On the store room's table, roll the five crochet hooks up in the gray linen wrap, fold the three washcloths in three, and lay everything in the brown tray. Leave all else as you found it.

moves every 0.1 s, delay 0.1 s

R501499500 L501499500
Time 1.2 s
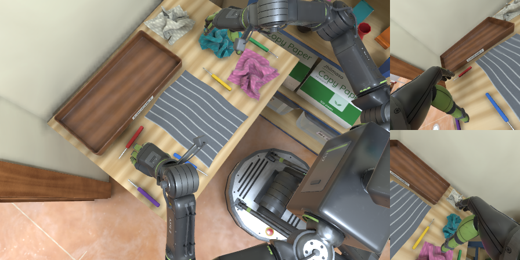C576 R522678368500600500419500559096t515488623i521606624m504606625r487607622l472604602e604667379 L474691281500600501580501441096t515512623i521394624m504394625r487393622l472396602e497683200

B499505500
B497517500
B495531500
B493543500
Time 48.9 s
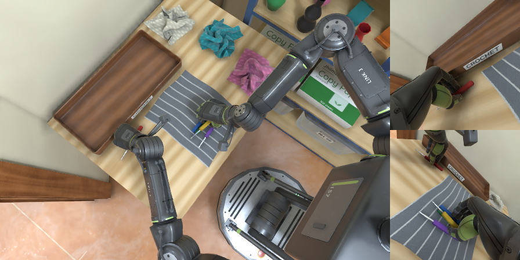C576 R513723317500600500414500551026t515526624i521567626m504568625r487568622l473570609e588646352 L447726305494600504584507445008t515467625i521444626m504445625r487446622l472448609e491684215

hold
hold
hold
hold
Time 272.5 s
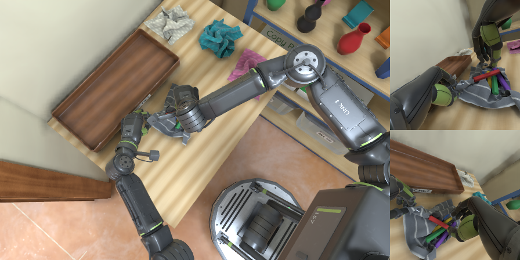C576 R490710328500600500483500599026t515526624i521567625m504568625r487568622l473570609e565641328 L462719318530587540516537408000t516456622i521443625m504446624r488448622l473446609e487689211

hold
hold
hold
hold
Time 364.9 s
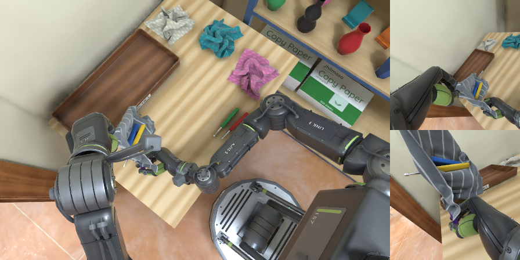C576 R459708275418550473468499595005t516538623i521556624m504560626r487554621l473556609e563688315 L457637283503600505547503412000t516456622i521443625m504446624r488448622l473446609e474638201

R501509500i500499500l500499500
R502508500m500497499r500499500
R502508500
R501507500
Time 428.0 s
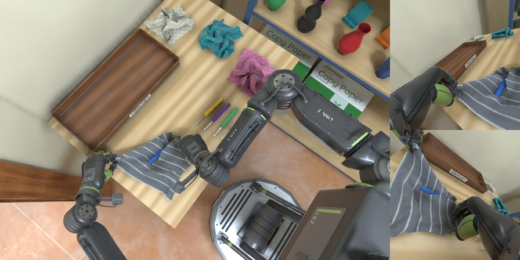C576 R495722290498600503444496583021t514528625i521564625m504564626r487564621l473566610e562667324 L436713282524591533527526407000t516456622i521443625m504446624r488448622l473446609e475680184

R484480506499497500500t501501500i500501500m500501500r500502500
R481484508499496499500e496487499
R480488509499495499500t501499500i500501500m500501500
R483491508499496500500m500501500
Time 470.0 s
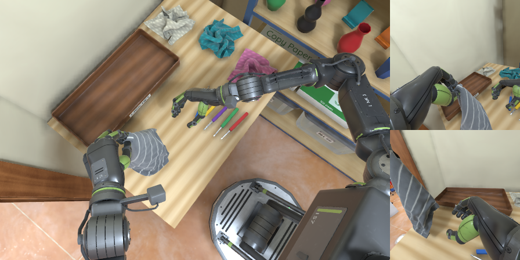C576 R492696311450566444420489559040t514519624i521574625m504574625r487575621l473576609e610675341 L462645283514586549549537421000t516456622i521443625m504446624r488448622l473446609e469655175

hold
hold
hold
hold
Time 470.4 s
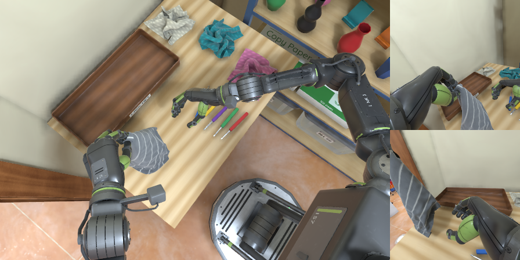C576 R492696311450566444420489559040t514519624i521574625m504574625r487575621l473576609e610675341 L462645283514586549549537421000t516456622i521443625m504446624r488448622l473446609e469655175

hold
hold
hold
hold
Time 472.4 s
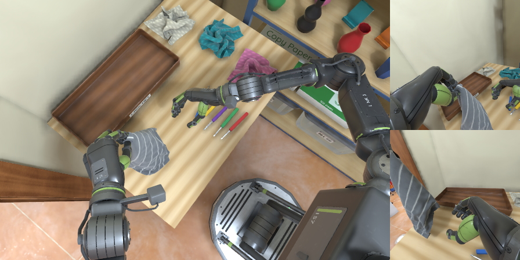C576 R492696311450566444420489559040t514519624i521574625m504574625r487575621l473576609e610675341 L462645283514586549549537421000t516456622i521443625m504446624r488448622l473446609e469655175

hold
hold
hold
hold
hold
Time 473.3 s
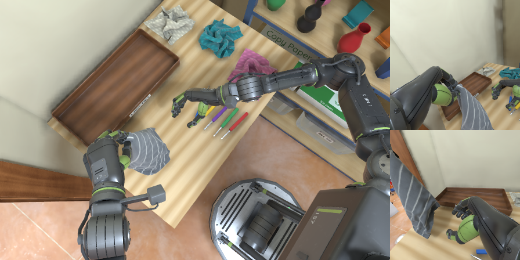C576 R492696311450566444420489559040t514519624i521574625m504574625r487575621l473576609e610675341 L462645283514586549549537421000t516456622i521443625m504446624r488448622l473446609e469655175

hold
hold
hold
hold
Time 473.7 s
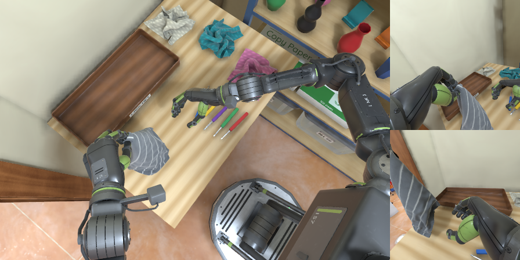C576 R492696311450566444420489559040t514519624i521574625m504574625r487575621l473576609e610675341 L462645283514586549549537421000t516456622i521443625m504446624r488448622l473446609e469655175

hold
hold
hold
hold
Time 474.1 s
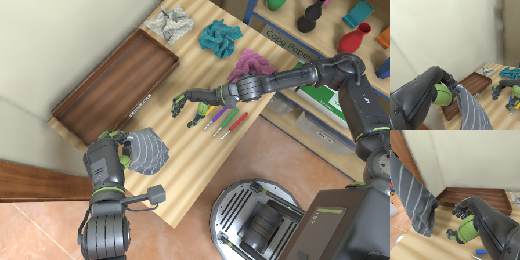C576 R492696311450566444420489559040t514519624i521574625m504574625r487575621l473576609e610675341 L462645283514586549549537421000t516456622i521443625m504446624r488448622l473446609e469655175

hold
hold
hold
hold
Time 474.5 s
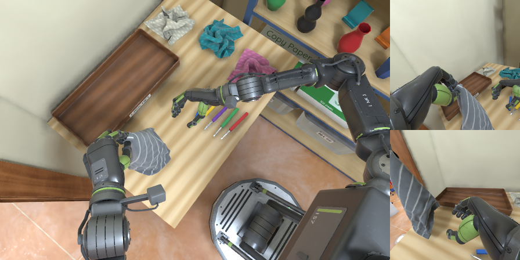C576 R492696311450566444420489559040t514519624i521574625m504574625r487575621l473576609e610675341 L462645283514586549549537421000t516456622i521443625m504446624r488448622l473446609e469655175

hold
hold
hold
hold
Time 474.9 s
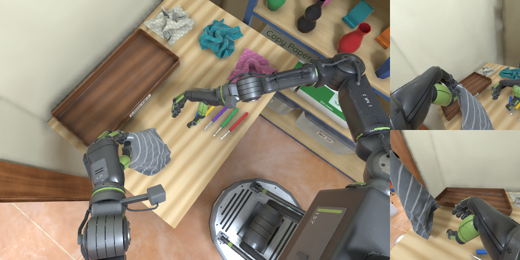C576 R492696311450566444420489559040t514519624i521574625m504574625r487575621l473576609e610675341 L462645283514586549549537421000t516456622i521443625m504446624r488448622l473446609e469655175

hold
hold
hold
hold
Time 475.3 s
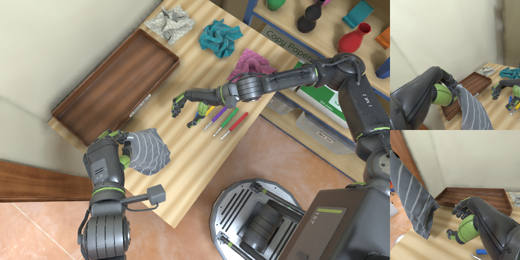C576 R492696311450566444420489559040t514519624i521574625m504574625r487575621l473576609e610675341 L462645283514586549549537421000t516456622i521443625m504446624r488448622l473446609e469655175

hold
hold
hold
hold
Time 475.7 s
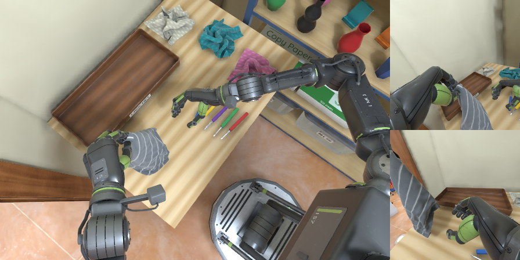C576 R492696311450566444420489559040t514519624i521574625m504574625r487575621l473576609e610675341 L462645283514586549549537421000t516456622i521443625m504446624r488448622l473446609e469655175

hold
hold
hold
hold
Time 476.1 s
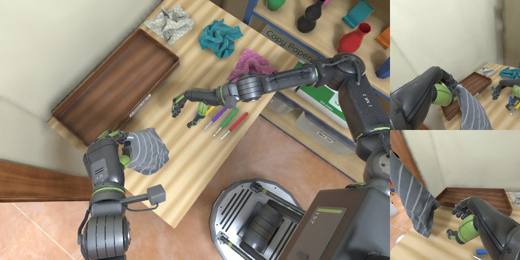C576 R492696311450566444420489559040t514519624i521574625m504574625r487575621l473576609e610675341 L462645283514586549549537421000t516456622i521443625m504446624r488448622l473446609e469655175

hold
hold
hold
hold
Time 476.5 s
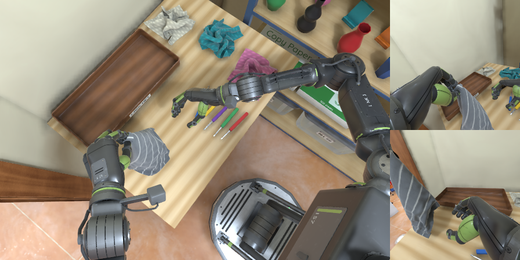C576 R492696311450566444420489559040t514519624i521574625m504574625r487575621l473576609e610675341 L462645283514586549549537421000t516456622i521443625m504446624r488448622l473446609e469655175

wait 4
R497494501500498499500t501500500
R493489502500497499500t501501500i500501500
R488485502500495499500i500500501
R486484502500494498500i500501500r500499500l500499500
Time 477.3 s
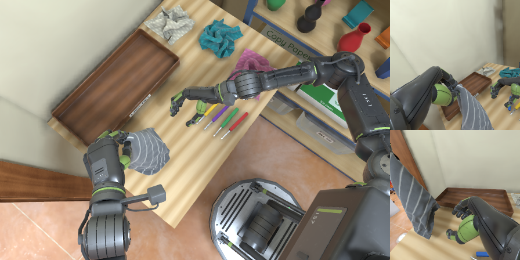C576 R490693312452567443418489557040t515519624i521574625m504574625r487575621l473576609e608673342 L462645283514586549549537421000t516456622i521443625m504446624r488448622l473446609e469655175

R482481503500493497500t500505500i500498500m500499500
R480480502500492497500t500500501i500499500m500501501
R477481500501489497500t500504500i500497500m500499500
R475483497502487497500t500499500i500499500m500499500
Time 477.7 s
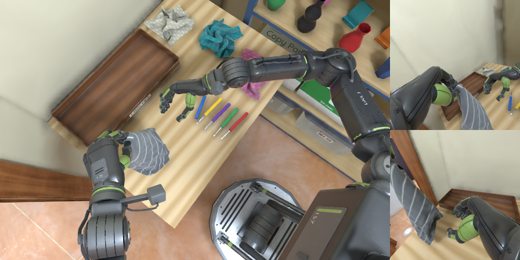C576 R482686313462569438412493546037t515522625i521573625m504574625r487574621l473576609e595667341 L462645283514586549549537421000t516456622i521443625m504446624r488448622l473446609e469655175

R477489491503485497500
R481496486503485497500
R488506483504487498500
R494515483504490499500e484504491
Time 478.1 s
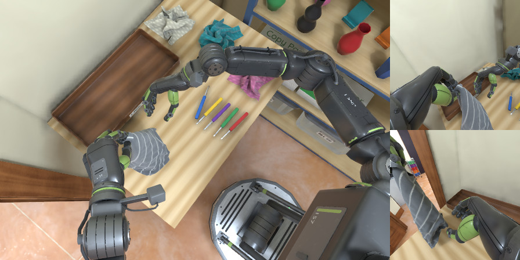C576 R473682310478572434404496528036t515522624i521572625m504573625r487574621l473576609e583666337 L462645283514586549549537421000t516456622i521443625m504446624r488448622l473446609e469655175

R498519484502494500500r500499500e491507494
R498517485e495507496
R499514487
R499510490
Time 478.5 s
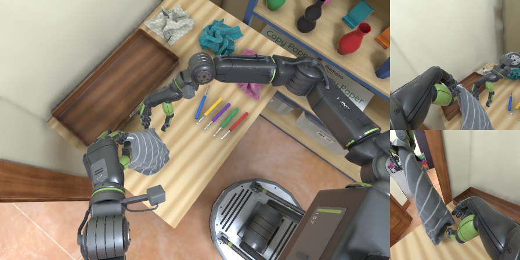C576 R471691302485574434402496518036t515521624i521572625m504573625r487573621l473576609e578669334 L462645283514586549549537421000t516456622i521443625m504446624r488448622l473446609e469655175

R500505494
hold
hold
hold
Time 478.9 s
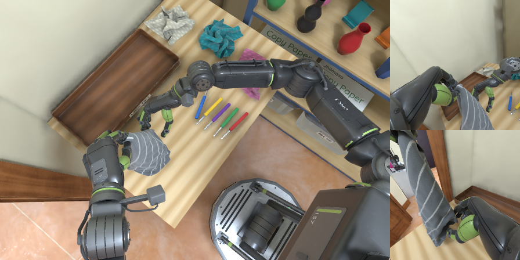C576 R471693300485574434402496518036t515521624i521572625m504573625r487573621l473576609e578669334 L462645283514586549549537421000t516456622i521443625m504446624r488448622l473446609e469655175

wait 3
R501498499r500498500l500497500
R501498497t500505499i500498500m500499500r500495500l500494500
R501498496t500504500i500496500m500496500l500495500
R501498497t500504500i500495500m500496500r500495500l500495500
R500498497t500503500i500495500m500496500r500496500l500496500
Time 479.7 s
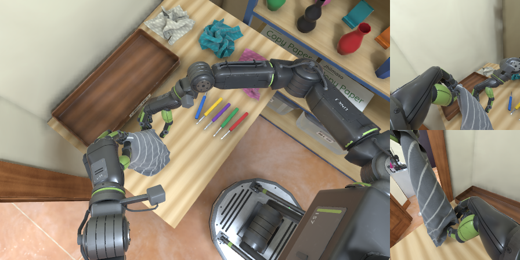C576 R471692299485574434402496518030t515525624i521570625m504571625r487568621l473570609e578669334 L462645283514586549549537421000t516456622i521443625m504446624r488448622l473446609e469655175

R500498497t500503500i500496500m500496500
Rt500501500i500499500m501500500r500497500l500497500
Rt500505499i500497499m500499500r500497500l500497500
Rt500503500i500496500m500496500
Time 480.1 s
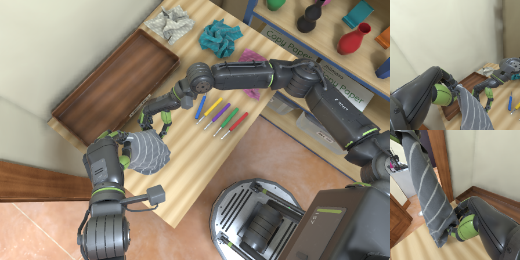C576 R471692299485574434402496518024t515527624i521566625m504567625r487564621l473566609e577669334 L462645283514586549549537421000t516456622i521443625m504446624r488448622l473446609e469655175

Rt500503500
Rt500502501m500496500
Rt500503500m500499500r500497500l500497500
Rt499501500m500499500r501500500l499500500
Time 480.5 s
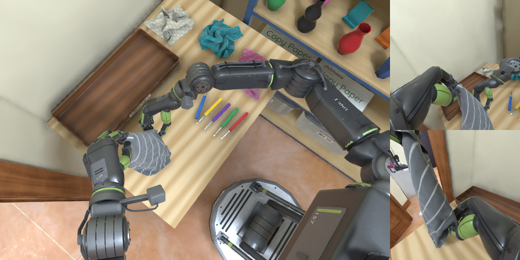C576 R471692299485574434402496518016t516531624i521562625m504563625r487562621l473564609e577669334 L462645283514586549549537421000t516456622i521443625m504446624r488448622l473446609e469655175

Rr500501500
Rt500502500i500498500m500497500r500499500l500499500
Rt500504499i500498499m500499500r500495500l500495500
Rt500502500i500498500m500498500r500498500l500498500
Rt500504499i500498500r500496500l500496500
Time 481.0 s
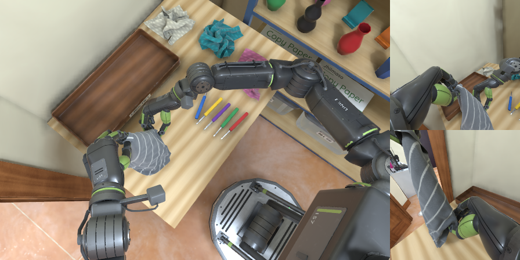C576 R471692299485574434402496518010t515535624i521560625m504561625r488559621l472560609e577669334 L462645283514586549549537421000t516456622i521443625m504446624r488448622l473446609e469655175

Rt501508498i500496499m500498499r500497500
Rt501512496i500493498m500497499l500497500
Rt501510497m500497499r500498500l500498500
hold
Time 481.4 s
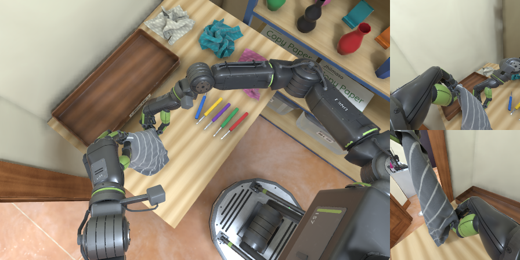C576 R471692299485574434402496518000t516542622i521556624m504558624r488556622l472558609e577669334 L462645283514586549549537421000t516456622i521443625m504446624r488448622l473446609e469655175

Ri499496499m500498500r500499500l500499500
Rt501506498r500498500l500498500
Ri499495499m500498500
Rr500498500
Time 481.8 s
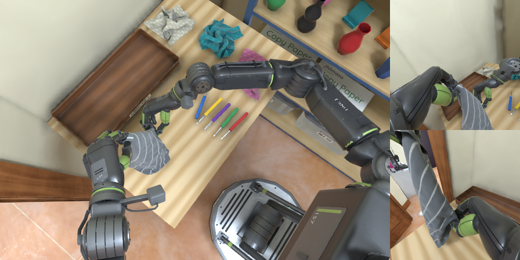C576 R471692299485574434402496518000t515543622i521556625m504556624r487554622l472556609e577669334 L462645283514586549549537421000t516456622i521443625m504446624r488448622l473446609e469655175

Rt501507498i500494498l500499500
Rm500499500r500499500l500499500
Rr500499500
Ri500493498m500498500l500499500
